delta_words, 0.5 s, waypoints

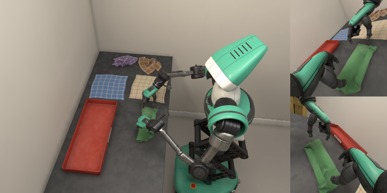R 20 1288 1104, -7 97 -23, -87 -18 -46, 41, tips 15 8 124, 15 85 125, 6 43 74, -10 40 66, -21 39 60. L -5 1287 936, -2 97 23, 73 17 -66, 41, tips 15 -8 125, 15 -85 125, 6 -44 74, -10 -40 66, -21 -39 59. Base. Camera 2229, 0 74 68, 100 0 0

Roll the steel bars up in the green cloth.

R left 26 down 23 near 27 tipnear 12 cw 30 tipright 11 open 2t500499500i500501500m500500499r500500500l500500500 L left 18 down 23 away 29 tipaway 9 ccw 30 tipright 14 open 2t500501500i500499500m500500500r500500500l501500500 B500500500
